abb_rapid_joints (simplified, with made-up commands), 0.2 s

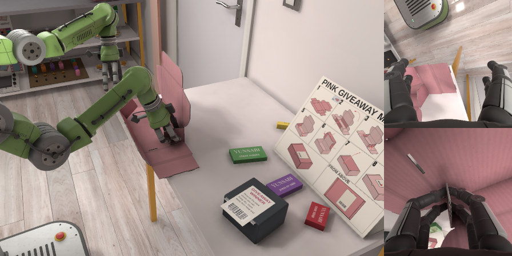R joints -19 5 21 85 135 107 100, 575 -79 763, 41 -6 -91, 44 89 14, 0, tips 18 -8 143, 18 5 144, -18 6 146, -18 -6 146. L joints 19 -8 75 36 68 -143 -71, 488 282 814, -6 -24 -97, 37 90 -24, 126, tips 18 83 141, 18 -83 142, -18 -83 142, -18 83 141. Torso joints 637. Base. Camera 203 -890 1434, 39 72 -58, 88 -47 2
T_ROB_R: MoveAbsJ [-18.6,4.9,20.7,84.5,135.1,107.4,100.3], v10, fine, tool0;
T_ROB_R: g_MoveTo 0.0;
T_ROB_R: Set_thumb [18.0,-7.7,143.0];
T_ROB_R: Set_index [18.4,4.7,144.4];
T_ROB_R: Set_middle [-18.4,6.2,146.1];
T_ROB_R: Set_ring [-18.4,-6.2,145.5];
T_ROB_L: MoveAbsJ [18.6,-8.2,75.5,35.6,68.5,-142.7,-71.2], v10, fine, tool0;
T_ROB_L: g_MoveTo 126.1;
T_ROB_L: Set_thumb [18.1,82.8,141.0];
T_ROB_L: Set_index [18.4,-82.9,141.7];
T_ROB_L: Set_middle [-18.4,-82.8,142.0];
T_ROB_L: Set_ring [-18.4,82.6,141.4];
Set_torso [636.5];
Set_base [0.0,0.0,0.0];

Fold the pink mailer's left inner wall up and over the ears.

T_ROB_R: MoveAbsJ [-18.6,5.3,18.6,83.0,136.9,104.0,102.5], v80, fine, tool0;
T_ROB_R: Set_thumb [18.3,10.2,134.6];
T_ROB_R: Set_index [18.4,-22.1,127.6];
T_ROB_R: Set_middle [-18.4,-24.8,126.4];
T_ROB_R: Set_ring [-18.4,23.6,127.0];
T_ROB_L: MoveAbsJ [21.7,-7.1,73.3,34.2,67.5,-139.1,-67.9], v150, fine, tool0;
T_ROB_L: Set_index [18.4,-83.2,141.5];
T_ROB_L: Set_middle [-18.4,-83.2,141.8];
T_ROB_L: Set_ring [-18.4,82.7,141.3];
Set_torso [635.2];
Set_base [-0.1,0.1,0.0];
